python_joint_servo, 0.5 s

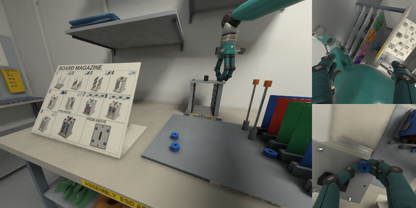R joints 55 117 -58 78 115 -86 -155, 308 -665 211, 0 -1 -100, -71 70 -1, 20, tips 0 -20 146, 12 17 147, -12 16 147. L joints -53 30 52 132 -60 87 -59, 95 362 85, 40 -71 -58, 61 -27 75, 126, tips 0 75 145, 12 -74 147, -12 -74 147. Torso joints 477. Base. Head -46 16. Camera 173 -67 227, 67 -69 -28, -72 -70 0
right.servo_j([0.968, 2.041, -1.005, 1.362, 2.004, -1.497, -2.702])
right.gripper.move(0.020)
right.move_thumb(0.000, -0.020, 0.146)
right.move_index(0.012, 0.017, 0.147)
right.move_middle(-0.012, 0.016, 0.147)
left.servo_j([-0.924, 0.526, 0.916, 2.296, -1.053, 1.516, -1.033])
left.gripper.move(0.126)
left.move_thumb(0.000, 0.075, 0.145)
left.move_index(0.012, -0.074, 0.147)
left.move_middle(-0.012, -0.074, 0.147)
torso.move(0.477)
base.move(0.000, 0.000, 0.000)
head.move(-0.801, 0.280)

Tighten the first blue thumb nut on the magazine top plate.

right.servo_j([1.026, 2.025, -1.053, 1.355, 1.990, -1.515, -1.774])
right.gripper.move(0.001)
right.move_thumb(0.000, -0.002, 0.139)
right.move_index(0.012, 0.005, 0.142)
right.move_middle(-0.012, 0.004, 0.142)
left.servo_j([-0.923, 0.528, 0.910, 2.291, -1.058, 1.517, -1.032])
torso.move(0.478)
